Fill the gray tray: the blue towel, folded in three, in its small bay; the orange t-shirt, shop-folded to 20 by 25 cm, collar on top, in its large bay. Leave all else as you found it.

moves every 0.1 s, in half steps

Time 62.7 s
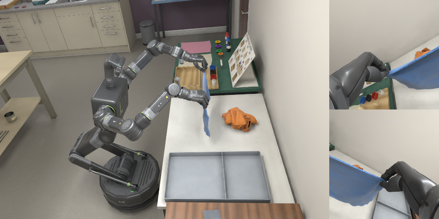C538 R527741571535593513594466491000t515540625i522552626m507551627r488547622l472549609e427737527 L536741664535594500406535501000t515456624i522452625m502446627r488453622l473451609e454722730

hold
hold
hold
hold
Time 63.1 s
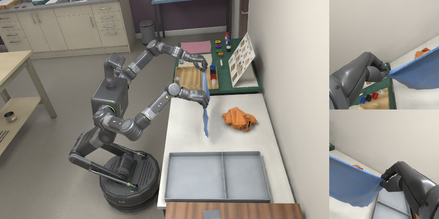C538 R527741571535593513594466491000t515540625i522552626m507551627r488547622l472549609e427737527 L536741664535594500406535501000t515456624i522452625m502446627r488453622l473451609e454722730

hold
hold
hold
hold
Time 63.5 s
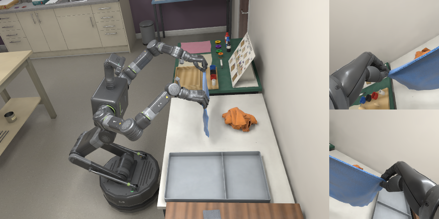C538 R527741571535593513594466491000t515540625i522552626m507551627r488547622l472549609e427737527 L536741664535594500406535501000t515456624i522452625m502446627r488453622l473451609e454722730

hold
hold
hold
hold
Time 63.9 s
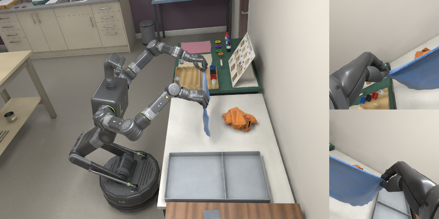C538 R527741571535593513594466491000t515540625i522552626m507551627r488547622l472549609e427737527 L536741664535594500406535501000t515456624i522452625m502446627r488453622l473451609e454722730

hold
hold
hold
hold
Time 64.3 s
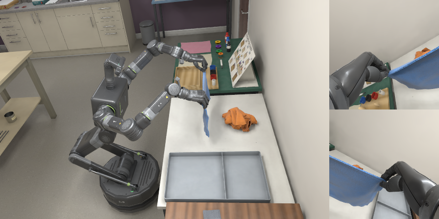C538 R527741571535593513594466491000t515540625i522552626m507551627r488547622l472549609e427737527 L536741664535594500406535501000t515456624i522452625m502446627r488453622l473451609e454722730

hold
hold
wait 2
R506506499 L506508499
R517516499497500499500 L516518497
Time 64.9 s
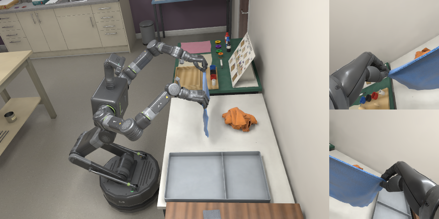C538 R527741571535593513594466491000t515540625i522552626m507551627r488547622l472549609e427737527 L536741664535594500406535501000t515456624i522452625m502446627r488453622l473451609e455722730

R528530499494502501500 L526532495
R530538500492502501500 L531538496
R524542501492502501500 L525542498
R516542502493502499500 L516542497
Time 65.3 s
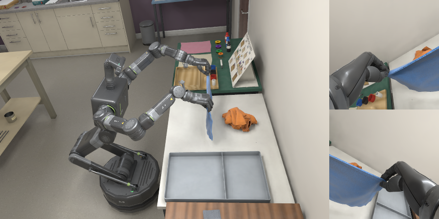C538 R533748571534594509594466491000t515540625i522552626m507551627r488547622l472549609e430739530 L543749663534594500406534501000t515456624i522452625m502446627r488453622l473451609e458725728

R503542503495504498500 L504542500500500500500
R494544501497502497500 L494544501e501512508
R483546501497500497500 L484546503e499514513
R475546502498500496500 L475544502e497516519
